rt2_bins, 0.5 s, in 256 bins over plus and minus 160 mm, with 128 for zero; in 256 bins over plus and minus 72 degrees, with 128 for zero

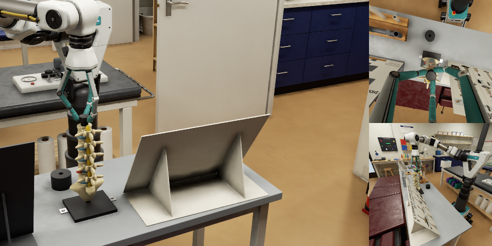R 585 -300 288, 0 -1 -100, 46 89 -1, 23, tips 0 -16 198, 18 4 199, -12 14 198. Base. Camera 1762 -908 849, -71 58 -40, 62 78 4

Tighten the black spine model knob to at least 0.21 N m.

0 128 128 128 129 127 116 221 129 128 128 127 133 128 126 124 127 128 128 128
